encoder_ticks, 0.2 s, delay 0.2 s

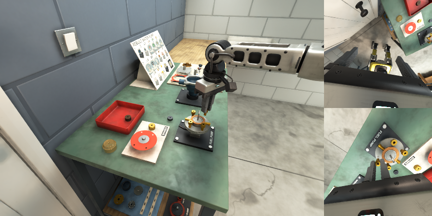R joints 105 63 -110 87 -83 84 -166, 470 -388 121, 0 0 -100, -14 99 0, 14. L joints 156 22 -124 78 -33 104 -136, 381 136 457, 0 0 -100, 0 -100 0, 110. Torso joints 433. Base. Head -25 36. Camera 120 -37 461, 73 -34 -59, -42 -91 0
3241,2767,799,3040,1103,3002,162,14,3828,2297,635,2931,1677,3229,496,110,433,0,0,2048,1763,2458

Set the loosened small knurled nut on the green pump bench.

3344,2779,784,3092,1139,3074,353,9,3829,2296,635,2926,1678,3232,495,110,431,0,0,2048,1764,2457
